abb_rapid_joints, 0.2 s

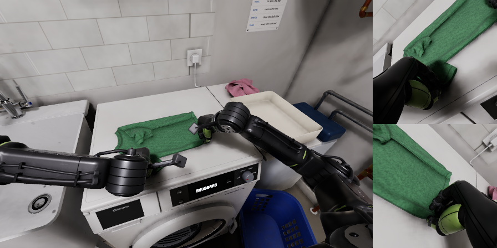R joints 38 47 -35 123 37 -88 45, 479 -221 865, 5 1 -100, 100 4 5, 10, tips 15 35 123, 21 60 125, 4 60 125, -12 57 121, -28 59 109. L joints 95 19 -104 126 47 -89 109, 398 4 864, 6 -1 -100, -100 5 -6, 0, tips 16 -44 120, 21 -57 123, 4 -60 123, -12 -59 121, -28 -61 109. Torso joints 342. Base. Head -18 42. Camera 100 -27 1317, 71 -23 -67, -31 -95 0
T_ROB_R: MoveAbsJ [38.2,47.1,-35.1,122.6,36.5,-88.4,45.0], vmax, fine, tool0;
T_ROB_R: g_MoveTo 10.0;
T_ROB_R: Set_thumb [15.3,34.6,123.3];
T_ROB_R: Set_index [20.7,59.6,124.7];
T_ROB_R: Set_middle [4.3,59.5,124.6];
T_ROB_R: Set_ring [-12.3,57.4,121.4];
T_ROB_R: Set_little [-27.8,58.7,108.7];
T_ROB_L: MoveAbsJ [94.8,19.3,-104.3,126.0,47.1,-88.5,109.0], vmax, fine, tool0;
T_ROB_L: g_MoveTo 0.1;
T_ROB_L: Set_thumb [16.1,-43.6,120.3];
T_ROB_L: Set_index [20.8,-57.5,123.4];
T_ROB_L: Set_middle [4.0,-59.9,123.2];
T_ROB_L: Set_ring [-12.2,-59.1,121.4];
T_ROB_L: Set_little [-27.5,-61.4,109.4];
Set_torso [341.9];
Set_base [0.0,0.0,0.0];
Set_head [-18.1,41.9];

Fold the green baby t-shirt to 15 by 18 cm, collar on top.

T_ROB_R: MoveAbsJ [38.2,46.9,-35.3,122.2,36.4,-88.2,44.8], vmax, fine, tool0;
T_ROB_R: g_MoveTo 0.0;
T_ROB_R: Set_thumb [17.3,56.6,115.3];
T_ROB_R: Set_index [20.7,49.6,120.7];
T_ROB_R: Set_middle [4.3,54.5,122.6];
T_ROB_R: Set_ring [-12.3,57.1,121.4];
T_ROB_R: Set_little [-27.8,58.6,108.5];
T_ROB_L: MoveAbsJ [95.8,19.2,-104.9,125.8,47.6,-87.7,109.2], vmax, fine, tool0;
T_ROB_L: g_MoveTo 0.0;
T_ROB_L: Set_thumb [19.9,-68.1,106.6];
T_ROB_L: Set_index [19.8,-41.5,116.4];
T_ROB_L: Set_middle [5.0,-51.9,120.2];
T_ROB_L: Set_ring [-12.2,-57.1,121.4];
T_ROB_L: Set_little [-27.5,-59.4,109.4];
Set_torso [340.3];
Set_base [-0.1,0.0,0.0];
